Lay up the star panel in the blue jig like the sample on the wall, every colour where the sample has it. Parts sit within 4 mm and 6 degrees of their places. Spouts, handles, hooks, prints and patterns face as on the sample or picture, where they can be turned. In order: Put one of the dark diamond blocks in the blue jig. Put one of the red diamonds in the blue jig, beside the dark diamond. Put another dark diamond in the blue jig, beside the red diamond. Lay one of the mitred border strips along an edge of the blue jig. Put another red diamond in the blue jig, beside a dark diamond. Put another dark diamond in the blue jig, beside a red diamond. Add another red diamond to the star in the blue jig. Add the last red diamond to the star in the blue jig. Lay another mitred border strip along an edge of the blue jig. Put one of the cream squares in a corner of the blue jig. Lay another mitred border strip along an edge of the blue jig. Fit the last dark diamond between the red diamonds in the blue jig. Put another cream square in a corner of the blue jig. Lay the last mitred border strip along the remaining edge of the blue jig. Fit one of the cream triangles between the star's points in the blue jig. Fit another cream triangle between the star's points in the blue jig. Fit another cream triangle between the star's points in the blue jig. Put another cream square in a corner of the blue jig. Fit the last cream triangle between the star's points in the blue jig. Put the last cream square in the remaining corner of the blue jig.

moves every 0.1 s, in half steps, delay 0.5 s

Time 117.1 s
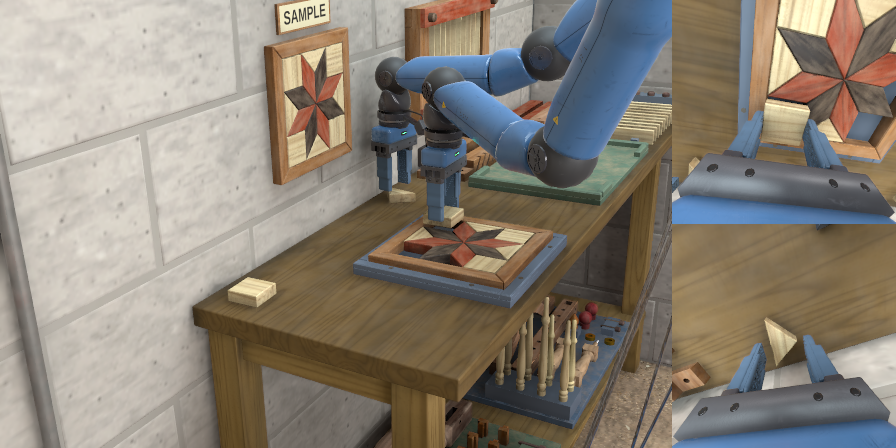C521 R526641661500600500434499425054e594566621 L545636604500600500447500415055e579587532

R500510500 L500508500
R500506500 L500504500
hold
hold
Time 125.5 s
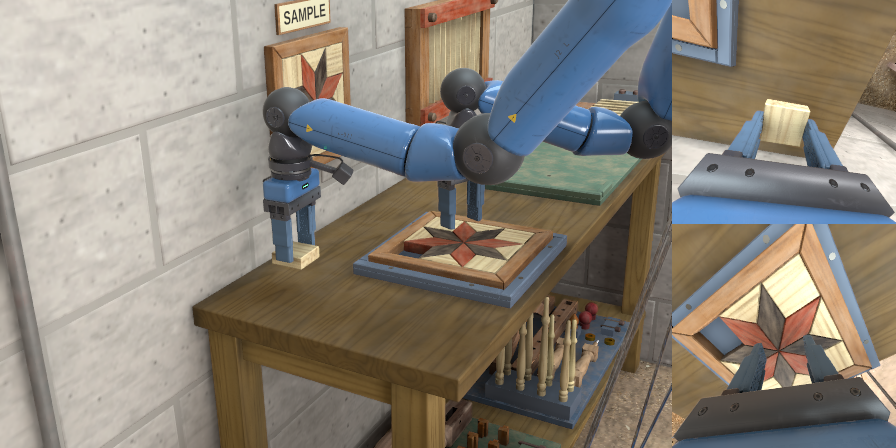C521 R555633595500600499590500543054e631595588 L489633559499600500450500413055e554583518

R545500599503552500500 L594506537
R536500576503538500500 L572506528
R523500550502524499500 L546506518499500498500
R509500526502512499500 L524506509
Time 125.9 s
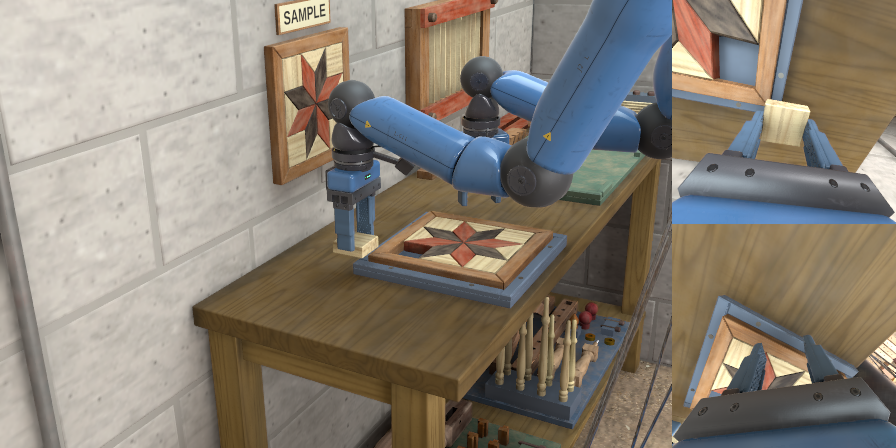C521 R565633618500600499600500504054e638596592 L510633568499600500449500414055e570590517

R500500507500504500500 L508506504
R498498501500502500500
hold
hold
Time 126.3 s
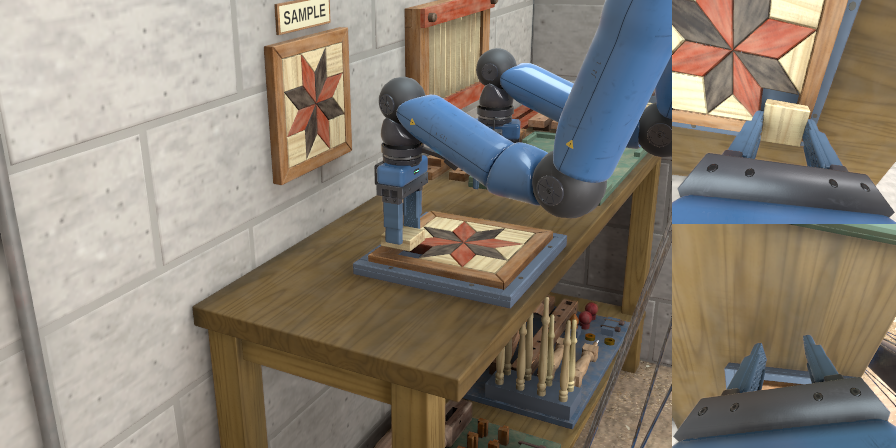C521 R574633635500600500597500474054e639596595 L526634574500600500448500415055e578593516

hold
R500500500 L500502500
L499506498
L499508498
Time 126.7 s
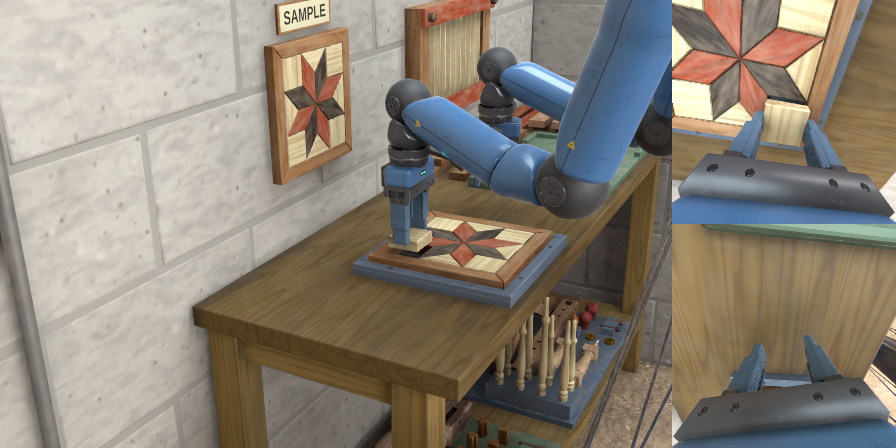C521 R574633636500600500596500472054e639596595 L527635574500600500448500415055e578593515

L500510500
L501510502
L501510502
L502510499
L502510499
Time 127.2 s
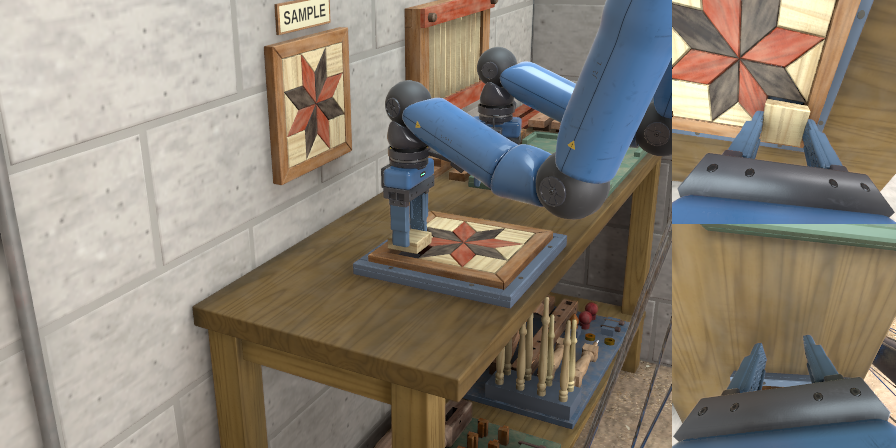C521 R574633636500600500596500472054e639596595 L527636574500600500448500415055e578593515

L500510500
hold
hold
hold
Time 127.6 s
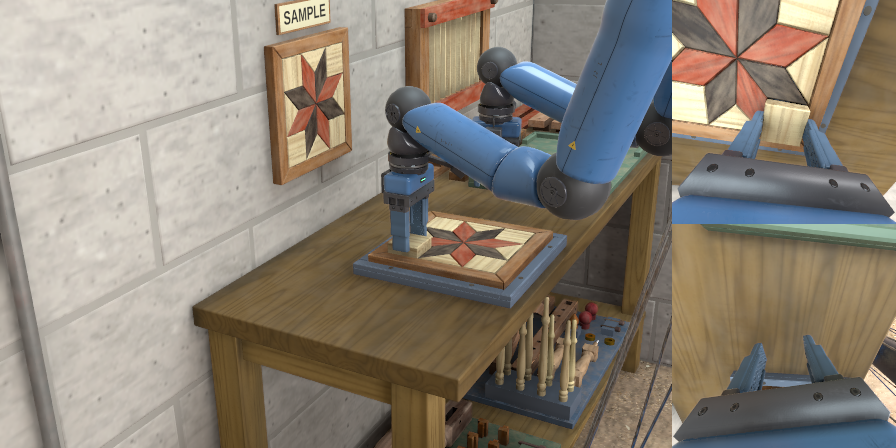C521 R574633636500600500596500472054e639596595 L527639574500600500448500415055e579593515

hold
L500500500500500500515
hold
hold
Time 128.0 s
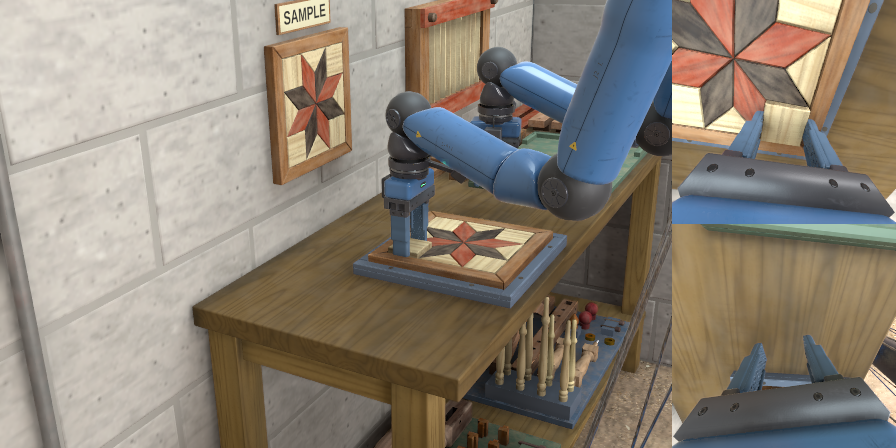C521 R574633636500600500596500472054e639596595 L527640574500600500448500415055e579593515

hold
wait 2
L500496500
L502490499
L501482494
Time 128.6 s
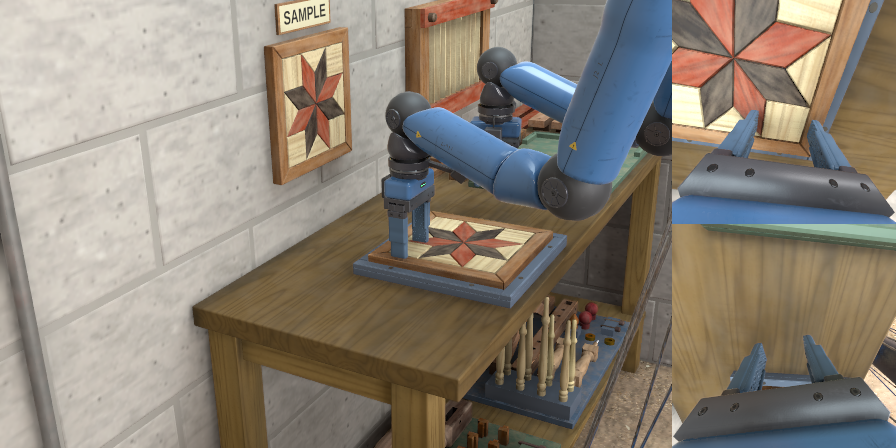C521 R574633636500600500596500472054e639596595 L527640575500600500448500415070e579593515

L494474482
L486472465
L474482439
L466492416
L461496404
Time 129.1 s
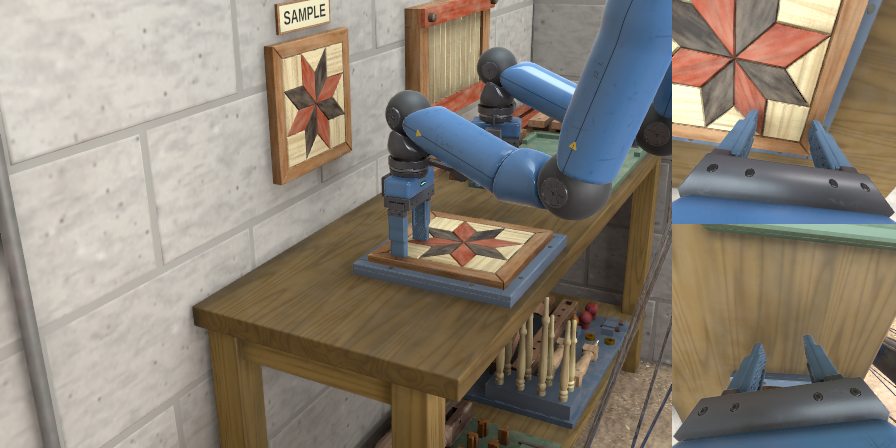C521 R574633636500600500596500472054e639596595 L527638574500600500448500415070e579593515

L461498399
L461500404
L464500414
L472500433
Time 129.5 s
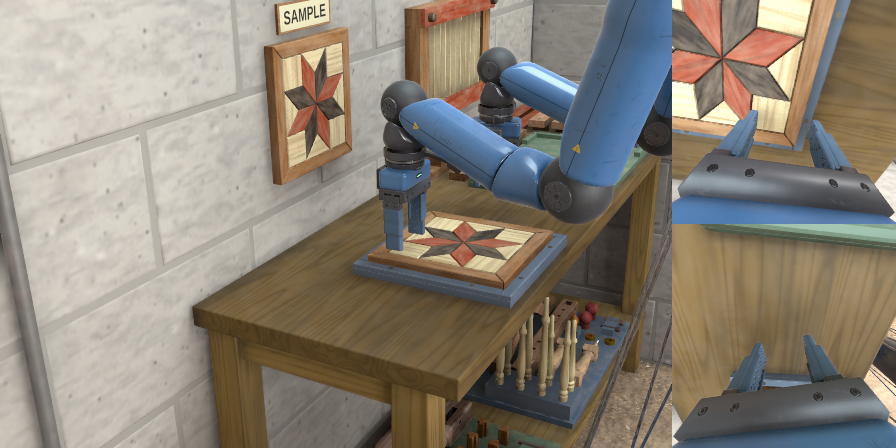C521 R574633636500600500596500472054e639596595 L523634564500600500448500415070e579595510

L480500455
L490500477
L497500492
hold
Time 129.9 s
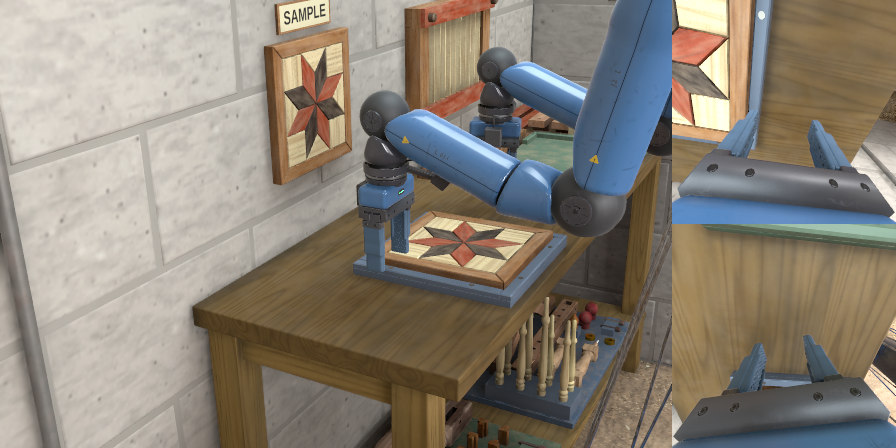C521 R574633636500600500596500472054e639596595 L514634543500600500448501415070e581596503

hold
hold
hold
hold
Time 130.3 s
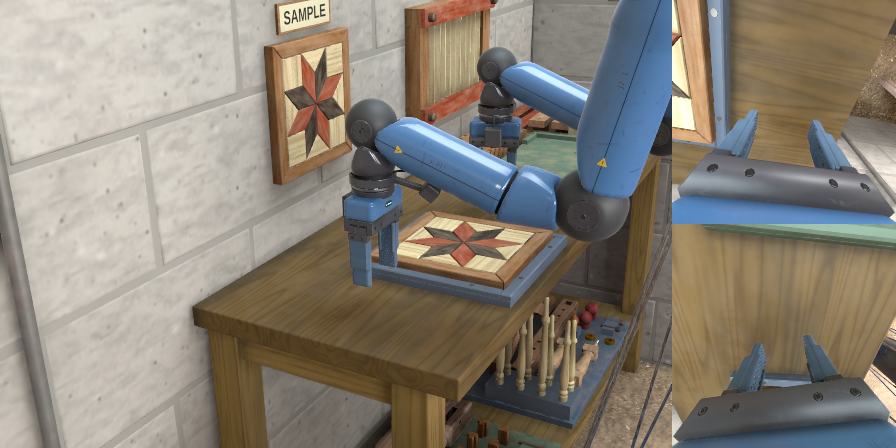C521 R574633636500600500596500472054e639596595 L511634534500600500448500415070e580596502

hold
hold
hold
hold
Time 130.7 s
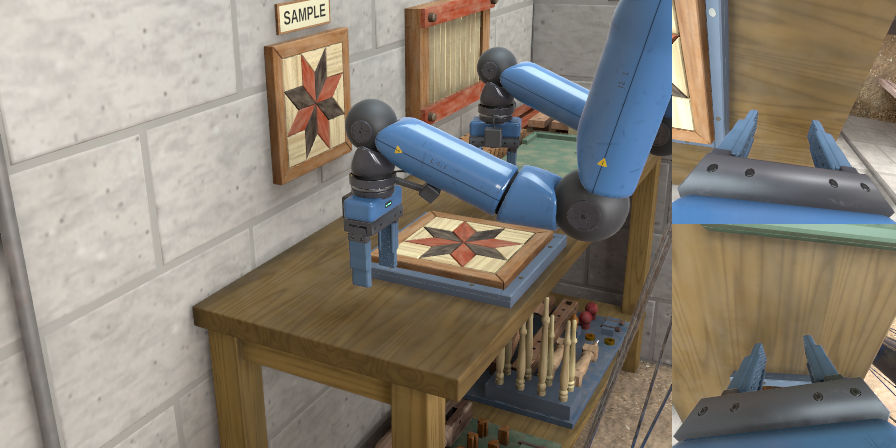C521 R574633636500600500596500472054e639596595 L511634534500600500448500415070e580596502

hold
hold
hold
hold
